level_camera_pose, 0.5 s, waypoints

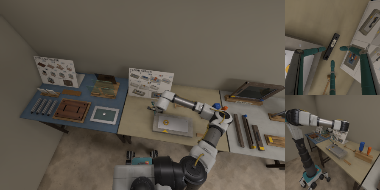R 120 1062 475, -5 94 33, 32 -29 90, 58, tips 0 -35 199, 31 18 199, -31 18 199. Base. Camera 1159, 0 87 50, 100 0 0
R530766369495594533532471590058t500500500i500500500m500500500 B500500500

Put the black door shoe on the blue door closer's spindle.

R530768371495596529529474592053t500503500i496497500m503497500
